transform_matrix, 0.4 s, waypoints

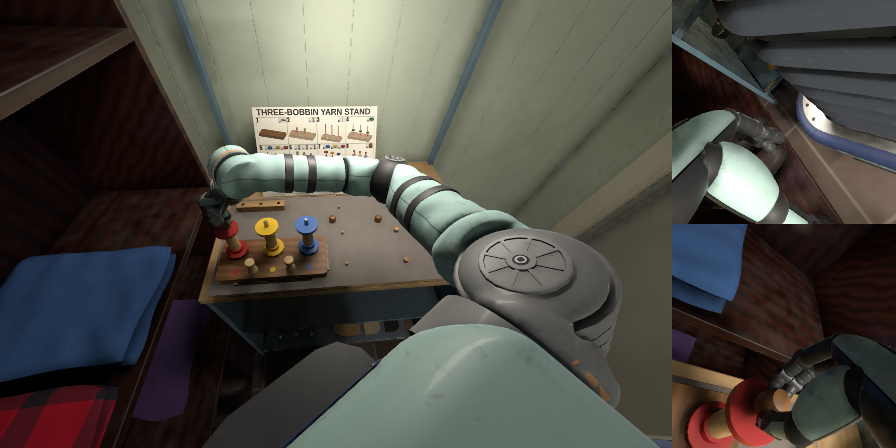R 525 -42 999, 1 0 -100, 87 50 0, 17, tips 13 25 104, 20 54 105, 6 54 105. L 39 247 466, -25 13 -96, -85 44 28, 81, tips 13 10 103, 18 -89 104, 3 -90 105. Base. Head -36 48. Camera 86 -45 1437, 50 -39 -77, -58 -81 4
right matrix: -0.496 0.868 0.005 0.525 0.868 0.496 -0.003 -0.042 -0.006 0.003 -1.000 0.999; gripper: 0.017; thumb: 0.013 0.025 0.104; index: 0.020 0.054 0.105; middle: 0.006 0.054 0.105
left matrix: -0.461 -0.851 -0.252 0.039 -0.887 0.443 0.129 0.247 0.002 0.283 -0.959 0.466; gripper: 0.081; thumb: 0.013 0.010 0.103; index: 0.018 -0.089 0.104; middle: 0.003 -0.090 0.105
base: 0.000 0.000 0.000
head: -0.621 0.836

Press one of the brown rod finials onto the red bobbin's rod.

right matrix: -0.524 0.852 0.005 0.525 0.852 0.524 -0.003 -0.042 -0.005 0.003 -1.000 0.999; gripper: 0.021; thumb: 0.013 0.022 0.104; index: 0.020 0.057 0.105; middle: 0.006 0.057 0.105
left matrix: -0.461 -0.851 -0.253 0.039 -0.887 0.442 0.130 0.247 0.001 0.284 -0.959 0.466
